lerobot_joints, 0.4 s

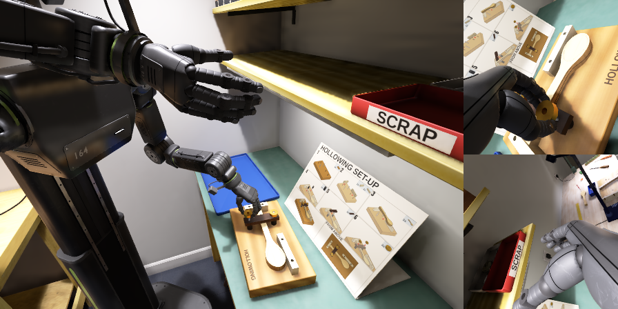R joints 143 40 -120 134 -134 69 22, 515 -81 646, 74 65 -16, 59 -75 -30, 81, tips 13 -10 103, 18 89 104, 3 90 105, -11 90 102, -24 88 86. L joints -13 16 -10 114 2 -62 18, 415 205 120, 0 0 -100, -100 0 0, 22, tips 13 -20 104, 20 -55 106, 5 -54 105, -9 -36 47, -18 -35 42. Torso joints 921. Base. Camera 619 -371 703, -34 80 -49, 93 35 -8
{"right_j1.pos": 142.5, "right_j2.pos": 40.1, "right_j3.pos": -120.3, "right_j4.pos": 133.8, "right_j5.pos": -133.6, "right_j6.pos": 68.7, "right_j7.pos": 22.3, "right_grip.pos": 100, "right_thumb_x.pos": 12.5, "right_thumb_y.pos": -10.4, "right_thumb_z.pos": 103.3, "right_index_x.pos": 17.8, "right_index_y.pos": 89.0, "right_index_z.pos": 104.3, "right_middle_x.pos": 3.3, "right_middle_y.pos": 89.6, "right_middle_z.pos": 105.3, "right_ring_x.pos": -10.6, "right_ring_y.pos": 89.9, "right_ring_z.pos": 102.2, "right_little_x.pos": -23.6, "right_little_y.pos": 87.9, "right_little_z.pos": 85.8, "left_j1.pos": -12.7, "left_j2.pos": 15.8, "left_j3.pos": -10.3, "left_j4.pos": 113.9, "left_j5.pos": 2.0, "left_j6.pos": -62.3, "left_j7.pos": 17.7, "left_grip.pos": 27, "left_thumb_x.pos": 12.9, "left_thumb_y.pos": -20.2, "left_thumb_z.pos": 104.3, "left_index_x.pos": 19.9, "left_index_y.pos": -55.3, "left_index_z.pos": 105.5, "left_middle_x.pos": 5.1, "left_middle_y.pos": -54.3, "left_middle_z.pos": 104.9, "left_ring_x.pos": -8.8, "left_ring_y.pos": -35.8, "left_ring_z.pos": 46.8, "left_little_x.pos": -18.3, "left_little_y.pos": -34.7, "left_little_z.pos": 42.4, "t1.pos": 920.6, "forward.pos": 0.0, "left.pos": 0.0, "turn_left.pos": 0.0}

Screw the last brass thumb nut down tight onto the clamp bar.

{"right_j1.pos": 142.5, "right_j2.pos": 40.1, "right_j3.pos": -120.3, "right_j4.pos": 133.8, "right_j5.pos": -133.6, "right_j6.pos": 68.7, "right_j7.pos": 22.3, "right_grip.pos": 100, "right_thumb_x.pos": 12.5, "right_thumb_y.pos": -10.3, "right_thumb_z.pos": 103.3, "right_index_x.pos": 17.8, "right_index_y.pos": 89.0, "right_index_z.pos": 104.3, "right_middle_x.pos": 3.3, "right_middle_y.pos": 89.6, "right_middle_z.pos": 105.3, "right_ring_x.pos": -10.6, "right_ring_y.pos": 89.9, "right_ring_z.pos": 102.2, "right_little_x.pos": -23.6, "right_little_y.pos": 87.8, "right_little_z.pos": 85.8, "left_j1.pos": -12.9, "left_j2.pos": 16.2, "left_j3.pos": -9.8, "left_j4.pos": 112.7, "left_j5.pos": 3.0, "left_j6.pos": -60.3, "left_j7.pos": 17.5, "left_grip.pos": 9, "left_thumb_x.pos": 13.8, "left_thumb_y.pos": -31.4, "left_thumb_z.pos": 101.9, "left_index_x.pos": 18.9, "left_index_y.pos": -49.0, "left_index_z.pos": 103.8, "left_middle_x.pos": 5.0, "left_middle_y.pos": -49.8, "left_middle_z.pos": 103.8, "left_ring_x.pos": -8.9, "left_ring_y.pos": -36.0, "left_ring_z.pos": 46.5, "left_little_x.pos": -17.7, "left_little_y.pos": -34.0, "left_little_z.pos": 43.0, "t1.pos": 920.6, "forward.pos": -0.1, "left.pos": -0.1, "turn_left.pos": 0.0}
